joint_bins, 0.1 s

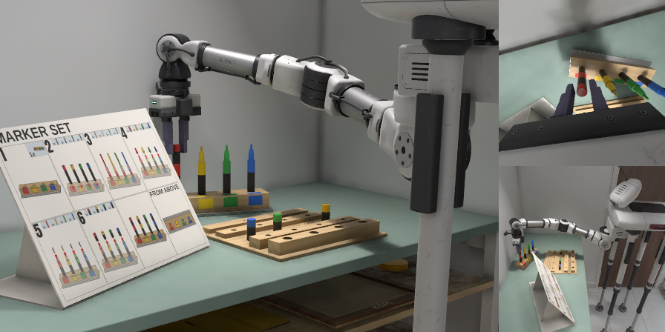R joints 21 103 -88 49 -81 101 -150, 903 52 154, -2 1 -100, -1 -100 -1, 28. Torso joints 565. Base. Camera -597 1136 429, 74 -65 -17, -66 -75 1

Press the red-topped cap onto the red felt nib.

128 128 128 128 128 128 128 79 128 128 128 128
